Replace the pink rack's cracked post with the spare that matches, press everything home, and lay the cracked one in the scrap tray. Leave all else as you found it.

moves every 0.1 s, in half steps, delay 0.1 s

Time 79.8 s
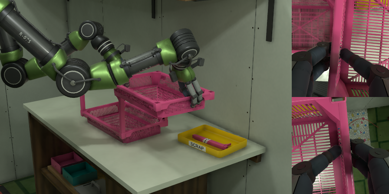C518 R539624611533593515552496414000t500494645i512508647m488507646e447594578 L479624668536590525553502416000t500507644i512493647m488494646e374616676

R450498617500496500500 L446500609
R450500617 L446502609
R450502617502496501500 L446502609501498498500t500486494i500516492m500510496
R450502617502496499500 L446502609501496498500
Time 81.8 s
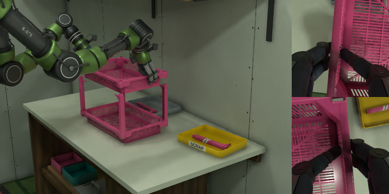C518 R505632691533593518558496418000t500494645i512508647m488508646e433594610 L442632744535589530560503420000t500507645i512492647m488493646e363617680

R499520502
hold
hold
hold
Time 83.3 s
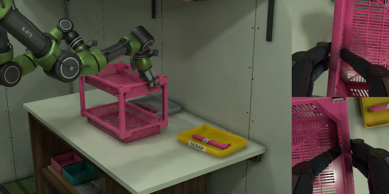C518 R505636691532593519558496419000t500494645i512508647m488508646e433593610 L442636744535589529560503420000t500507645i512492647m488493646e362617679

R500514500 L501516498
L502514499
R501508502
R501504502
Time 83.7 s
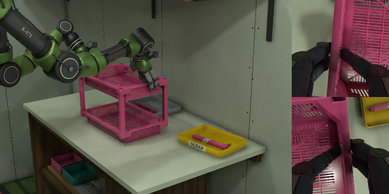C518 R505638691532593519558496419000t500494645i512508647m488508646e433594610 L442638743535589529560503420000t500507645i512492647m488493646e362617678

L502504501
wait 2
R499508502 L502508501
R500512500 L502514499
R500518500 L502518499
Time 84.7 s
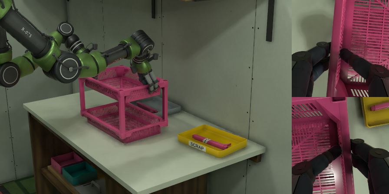C518 R505640691532593519558496419000t500494645i512508647m488508646e433594610 L442640743535589529560503420000t500507645i512492647m488493646e361617678

R501506502
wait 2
Rt500510496i500487495m500490496 Lt500491496i500514494m500508497
Rt500504499i500496499m500497499 Lt500497499i500505498m500503499
Rt500499500i500501500m500501500 Lt500501500i500499500m500499500
R502508501t500498500i500502500m500502500 Lt500502500i500498500m500498500
R502508501t500496499i500503499m500503499 Lt500503500i500497500m500497500
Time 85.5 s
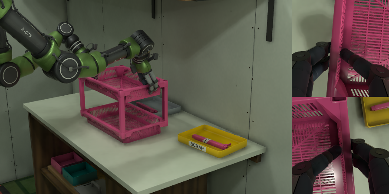C518 R505640691532593519558496419001t500493645i512511648m488510647e433594610 L442640743535589529560503420001t500508645i512490647m488491647e361617678

Rt500495499i500503499m500504499 Lt500504500i500496500m500496500
Rt500487500i500511499m500512500 L502504501500498500500t500512500i500488499m500488500
Rt500481501i500517500m500518501 Lt500519500i500483499m500482500
Rm500514501 Lm500485500
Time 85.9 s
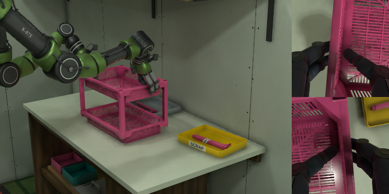C518 R505640691532593519558496419022t500481645i512519647m488520646e433594610 L442640743535589529560503420021t500519645i512481646m488481647e361617677

Ri500509500
Li500497500
hold
R502498501 L498500501
R498484493 L489486501
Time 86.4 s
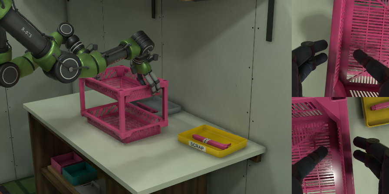C518 R505640691532593519558496419040t500471646i512528647m488528647e433594610 L442640743535589530560503420039t500529645i512472646m488472647e361617677

R494462486 L482468499
R483436481 L471442492
R470416473501500498500 L465420490
R450418457502500494500 L463412512502500494500
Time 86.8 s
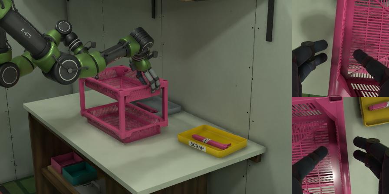C518 R503632688532593519558496419040t500471646i512528647m488528647e431596608 L438633742535589530560503420040t500529645i512472646m488472647e361617677

R431432437502500492500 L465412542501500488500
R416448422501500488500 L468422570503500482500
R412456415502500486500 L473430582504500480500
R412462415502500486500 L479446573504500485500
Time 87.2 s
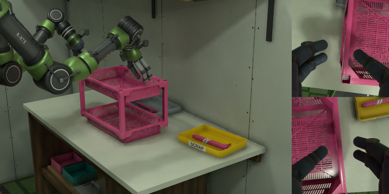C518 R493622678537591521558495419040t500471646i512528647m488528647e421605600 L434621748541586530560500420040t500529645i512472646m488472647e364617683

R417466418502500486500 L486462556503500488500
R432474433501500490500 L495478534
R452482451500500492500
R472490473
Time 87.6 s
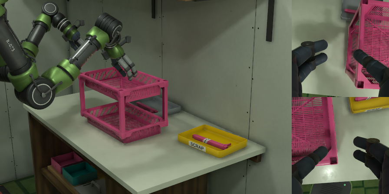C518 R480617666543587522558492419040t500471646i512528647m488528647e411611591 L431614757546583532560497420040t500529645i512472646m488472647e366616688

hold
hold
hold
R501502502
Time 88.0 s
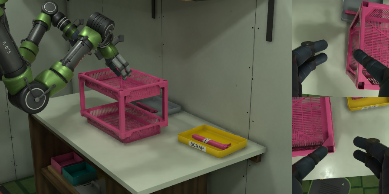C518 R478616663545587522558491419040t500471646i512528647m488528647e409612590 L431614757546583532560497420040t500529645i512472646m488472647e366616688

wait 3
R503504503 L503504503
hold
hold
R503502503 L501504504
hold
hold
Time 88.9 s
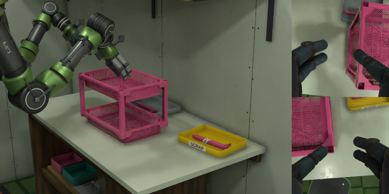C518 R478616663545587522558491419040t500471646i512528647m488528647e409612590 L432614757546583532560497420040t500529645i512472646m488472647e366616688

L501502502
hold
hold
hold
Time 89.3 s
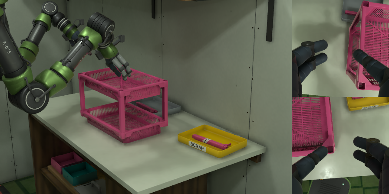C518 R478616663545587522558491419040t500471646i512528647m488528647e409612590 L431614757546583532560497420040t500529645i512472646m488472647e366616688

hold
hold
hold
hold
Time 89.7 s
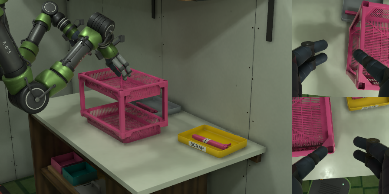C518 R478616663545587522558491419040t500471646i512528647m488528647e409612590 L432614757546583532560497420040t500529645i512472646m488472647e366616688

done
